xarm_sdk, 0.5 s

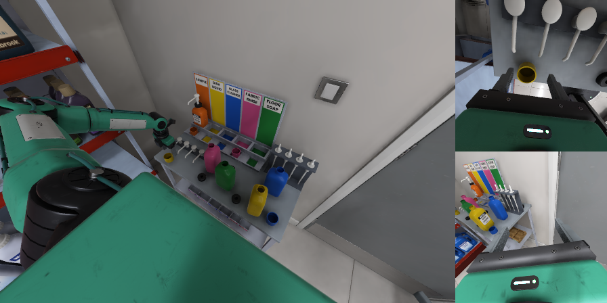R 366 -382 253, 79 54 -30, 56 -83 0, 100. L 420 627 69, 0 0 -100, -3 -100 0, 74. Base. Camera 116 43 738, 54 35 -76, 55 -84 0
right.set_servo_cartesian([366.5, -382.4, 253.4, -179.3, -72.5, 33.7])
right.set_gripper_position(773)
left.set_servo_cartesian([419.6, 627.3, 68.6, 180.0, -0.1, -1.5])
left.set_gripper_position(569)
base.move(0.0, 0.0, 0.0)

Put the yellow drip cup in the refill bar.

right.set_servo_cartesian([366.7, -382.7, 253.2, -179.1, -72.6, 33.5])
left.set_servo_cartesian([400.9, 640.8, 66.9, 180.0, 0.0, -1.5])
base.move(0.1, -0.1, 0.0)
